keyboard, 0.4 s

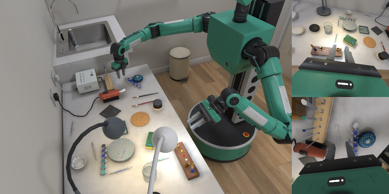R -239 848 1169, -5 100 3, 68 1 73, 34. L 154 756 625, -80 56 -20, -24 1 97, 28. Base. Camera 1697, -5 67 74, 100 8 0

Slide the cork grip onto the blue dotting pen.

R> d48 r28 w10 i3 q12 j9 L> a21 f73 s7 i4 q2 l12
